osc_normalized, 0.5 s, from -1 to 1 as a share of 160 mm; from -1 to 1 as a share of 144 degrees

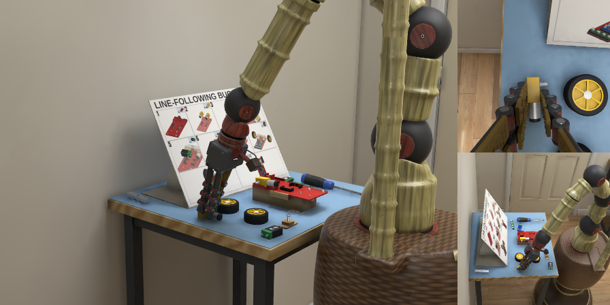R 449 148 32, 34 2 -94, 6 -100 0, 18. Camera -536 1262 534, 62 -75 -24, -77 -64 1

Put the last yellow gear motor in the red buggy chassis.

[-0.010, -0.085, 0.158, 0.004, 0.000, -0.003, 0.85]
